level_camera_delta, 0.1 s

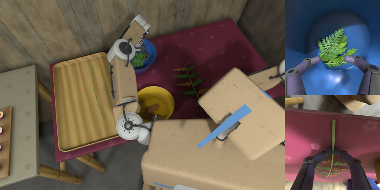R 259 932 458, -14 91 39, -95 0 -33, 0, tips 0 -7 146, 0 9 146. L -71 915 759, -1 99 12, -92 -5 38, 54, tips 0 35 134, 0 -36 135. Base. Camera 949, -5 88 48, 100 6 0

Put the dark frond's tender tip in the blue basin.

R500500500t500506497i500489495 L501468500500500500501t500500500i500500500 B500500500
